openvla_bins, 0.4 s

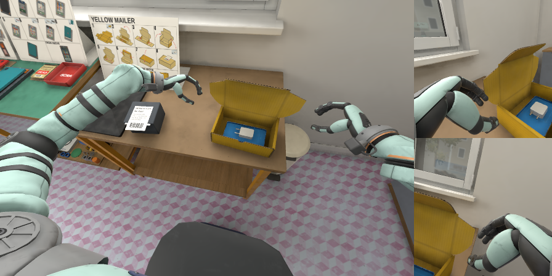R 299 -51 423, -38 -2 92, 38 -92 14, 32, tips 12 17 104, 18 62 105, 4 62 105. L -40 -142 539, 67 59 45, -56 80 -22, 32, tips 13 -17 104, 18 -61 105, 3 -62 105. Base. Head 14 45. Camera 1243, -6 -51 -86

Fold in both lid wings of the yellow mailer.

145 120 139 112 89 156 99 128 128 128 128 128 128 128 128 128 135 108 135 95 119 81 102 128 128 128 128 128 128 128 128 128 128 128 128 128 128
